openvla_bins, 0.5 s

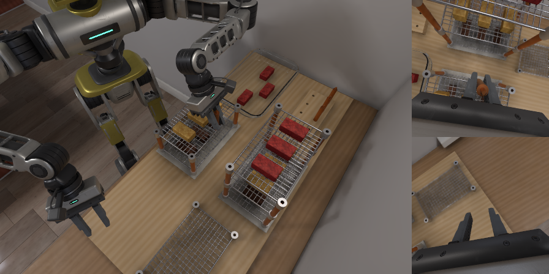R -272 221 622, 26 83 50, -87 42 -25, 36. L 37 -41 745, 35 69 63, -62 67 -40, 15. Base. Camera 828, -1 -53 -85

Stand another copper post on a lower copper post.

128 128 128 128 128 128 83 74 181 106 128 128 128 1 128 128 128
